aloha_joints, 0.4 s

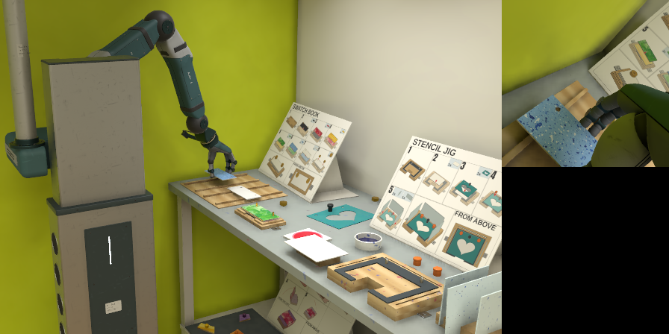R joints 76 52 110 -20 5, 212 -534 42, 5 0 -100, 17 -98 1, 55, tips 15 11 125, 21 82 125, 4 80 125. Torso joints 696. Base. Camera -1738 462 683, 83 -48 -27, -50 -87 0
[1.326, 0.913, 1.914, -0.346, 0.087, 0.58, 0.015, 0.011, 0.125, 0.021, 0.082, 0.125, 0.004, 0.080, 0.125, 0.696, 0.000, 0.000, 0.000]

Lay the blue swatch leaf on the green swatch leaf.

[1.326, 0.801, 2.121, -0.437, 0.087, 0.42, 0.015, 0.016, 0.124, 0.021, 0.080, 0.125, 0.004, 0.079, 0.125, 0.696, 0.000, 0.000, 0.001]
